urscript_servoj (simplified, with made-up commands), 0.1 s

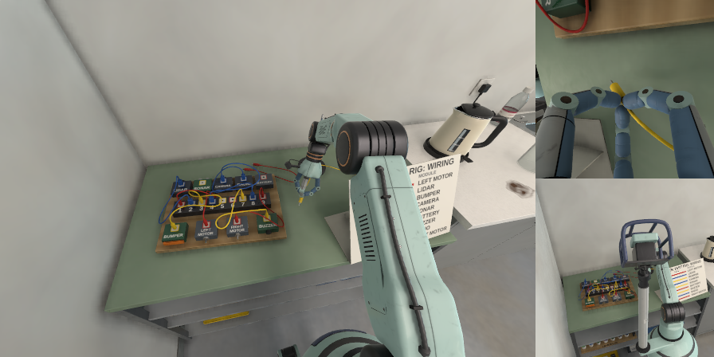R joints 9 54 66 13 78 22, 531 -37 906, -36 26 -90, 72 -54 -44, 5, tips 0 -14 136, 9 1 133, -8 2 133. Torso joints 302. Base. Camera 49 196 1554, 67 -12 -73, -18 -98 0
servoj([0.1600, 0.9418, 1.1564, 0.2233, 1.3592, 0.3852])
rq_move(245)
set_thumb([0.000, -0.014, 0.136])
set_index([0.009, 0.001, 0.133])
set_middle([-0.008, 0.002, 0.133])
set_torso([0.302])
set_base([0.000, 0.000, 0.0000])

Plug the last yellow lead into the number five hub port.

servoj([0.1450, 0.9027, 1.1885, 0.2068, 1.3457, 0.4199])
rq_move(255)
set_thumb([0.000, -0.011, 0.134])
set_index([0.003, -0.001, 0.128])
set_middle([-0.001, -0.001, 0.128])
